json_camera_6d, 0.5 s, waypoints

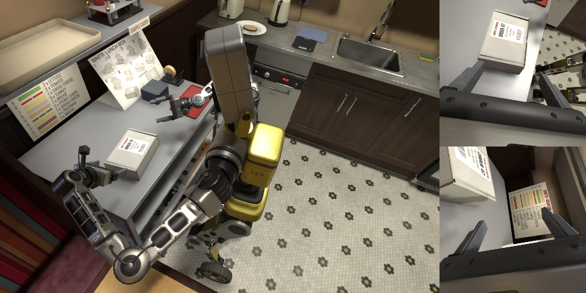R -301 -164 1154, -95 27 -16, -7 -68 -73, 100. L -398 76 892, 13 -13 98, 96 24 -10, 100. Base. Camera 938, 9 -65 -75
{"right": {"position": [-0.301, -0.164, 1.154], "rotation": [0.304, 0.680, -0.667, -0.067, -0.683, -0.727], "gripper": 0.100}, "left": {"position": [-0.398, 0.076, 0.892], "rotation": [0.228, -0.960, -0.160, 0.965, 0.245, -0.096], "gripper": 0.100}, "base": [0.000, 0.000, 0.000]}

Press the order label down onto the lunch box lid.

{"done": true}
